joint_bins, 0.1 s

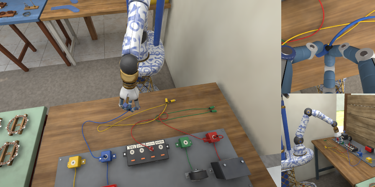R joints -13 19 -25 106 9 39 115, 556 -80 164, 30 -9 -95, -63 -76 -13, 6, tips 0 -17 145, 6 6 142, -5 6 144. Torso joints 480. Base. Camera 836 -33 764, -52 2 -85, 7 100 -2

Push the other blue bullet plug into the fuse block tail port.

123 132 127 128 119 110 125 51 128 128 128 128 128 128 128 128 128 128 128 128 128
